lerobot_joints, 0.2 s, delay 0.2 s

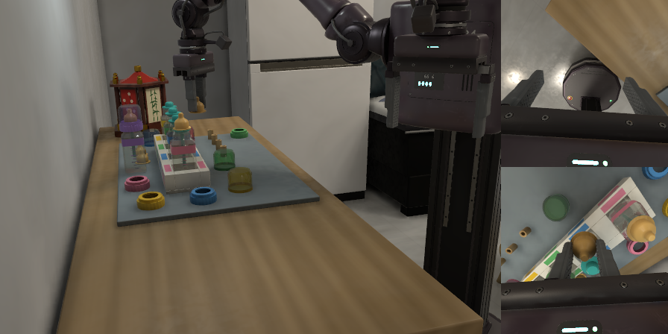R joints 2 132 -10 103 -71 39 1, 380 -497 185, 0 1 -100, 97 25 1, 31. L joints 140 17 -125 90 -75 47 154, 501 103 230, 0 0 -100, 0 -100 0, 110. Torso joints 573. Base. Camera 1180 332 384, -73 -61 -30, -63 77 -3
{"right_j1.pos": 1.9, "right_j2.pos": 131.5, "right_j3.pos": -10.0, "right_j4.pos": 102.8, "right_j5.pos": -71.3, "right_j6.pos": 38.8, "right_j7.pos": 0.6, "right_grip.pos": 28, "left_j1.pos": 139.7, "left_j2.pos": 17.3, "left_j3.pos": -124.8, "left_j4.pos": 90.0, "left_j5.pos": -74.6, "left_j6.pos": 46.7, "left_j7.pos": 154.2, "left_grip.pos": 100, "t1.pos": 573.2, "forward.pos": 0.0, "left.pos": 0.0, "turn_left.pos": 0.0}

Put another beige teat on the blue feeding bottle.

{"right_j1.pos": -6.1, "right_j2.pos": 133.2, "right_j3.pos": -10.0, "right_j4.pos": 91.2, "right_j5.pos": -70.0, "right_j6.pos": 42.5, "right_j7.pos": -6.8, "right_grip.pos": 23, "left_j1.pos": 139.8, "left_j2.pos": 17.4, "left_j3.pos": -124.8, "left_j4.pos": 90.1, "left_j5.pos": -74.6, "left_j6.pos": 46.6, "left_j7.pos": 154.2, "left_grip.pos": 100, "t1.pos": 573.2, "forward.pos": 0.0, "left.pos": 0.0, "turn_left.pos": 0.0}
